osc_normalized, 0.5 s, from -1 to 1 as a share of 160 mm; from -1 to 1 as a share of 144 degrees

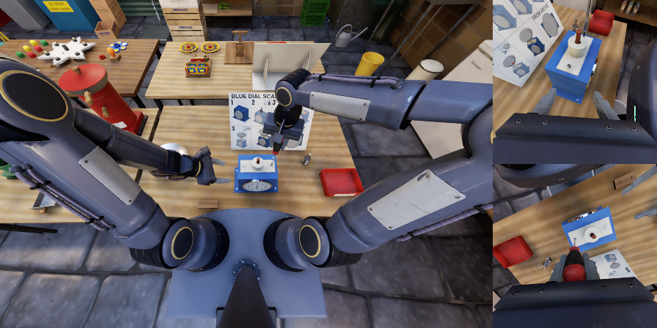R 365 -109 313, 0 0 -100, 28 96 0, 29. L 321 89 186, 21 -67 -72, -96 -30 0, 72. Base. Head 0 62. Camera 37 0 788, 47 0 -88, 0 -100 0

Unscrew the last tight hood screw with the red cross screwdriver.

[0.001, 0.001, 0.002, 0.000, -0.002, -0.418, 1.00, 0.000, 0.000, 0.000, 0.000, 0.000, 0.000, -0.31, 0.000, 0.000, 0.000, 0.000, 0.000]
